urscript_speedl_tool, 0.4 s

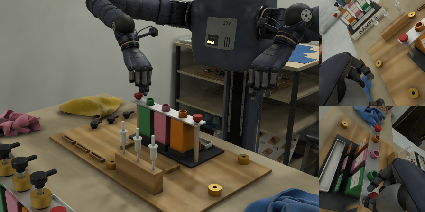R -51 403 1221, 1 100 -3, 48 -3 -88, 2, tips 16 35 124, 16 60 126, 7 43 73, -10 40 65, -21 39 58. L 269 344 1010, 0 100 0, 79 0 61, 26, tips 15 -18 124, 15 -75 125, 6 -43 74, -10 -41 66, -22 -39 59. Base. Camera 1371, 0 35 94, 100 0 0

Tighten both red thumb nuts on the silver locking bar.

speedl(in_tool([-0.001, 0.001, -0.020, 0.00, 0.00, 0.00]), a=5) # right
rq_move(244) # right
set_thumb([0.000, 0.000, 0.000]) # right
set_index([0.000, 0.000, 0.000]) # right
set_middle([0.000, 0.000, 0.000]) # right
set_ring([0.000, -0.002, 0.003]) # right
set_little([0.000, 0.000, 0.003]) # right
speedl(in_tool([0.000, 0.000, 0.000, 0.00, 0.00, 0.00]), a=5) # left
rq_move(186) # left
set_thumb([0.000, 0.000, 0.000]) # left
set_index([0.000, 0.000, 0.000]) # left
set_middle([0.000, 0.000, 0.000]) # left
set_ring([0.000, 0.000, 0.000]) # left
set_little([0.000, 0.000, 0.000]) # left
set_base([0.000, 0.000, 0.000])
